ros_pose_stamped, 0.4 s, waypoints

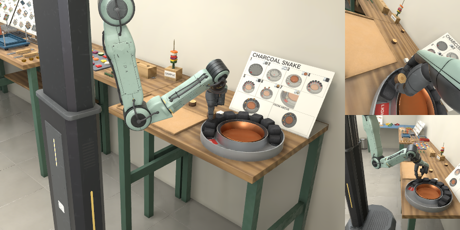R 485 -78 99, 0 0 -100, 76 65 0, 18, tips 20 29 149, 20 80 150, 9 53 82, -13 50 72. Base. Camera -647 -1196 836, 57 70 -43, 78 -63 3
pose: {position: {x: 0.4846, y: -0.0785, z: 0.0994}, orientation: {x: 0.419, y: 0.908, z: 0.000, w: 0.000}}
gripper: {position: 0.0185}
thumb: {thumb_x: 0.0199, thumb_y: 0.0288, thumb_z: 0.1486}
index: {index_x: 0.0203, index_y: 0.0799, index_z: 0.1503}
middle: {middle_x: 0.0086, middle_y: 0.0529, middle_z: 0.0816}
ring: {ring_x: -0.0133, ring_y: 0.0499, ring_z: 0.0722}
base: {forward: 0.0000, left: 0.0000, turn_left: 0.000}

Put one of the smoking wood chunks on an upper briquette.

pose: {position: {x: 0.4849, y: -0.0786, z: 0.0849}, orientation: {x: 0.420, y: 0.908, z: 0.000, w: 0.001}}
gripper: {position: 0.0037}
thumb: {thumb_x: 0.0206, thumb_y: 0.0358, thumb_z: 0.1478}
index: {index_x: 0.0211, index_y: 0.0725, index_z: 0.1484}
middle: {middle_x: 0.0086, middle_y: 0.0528, middle_z: 0.0790}
ring: {ring_x: -0.0133, ring_y: 0.0505, ring_z: 0.0702}
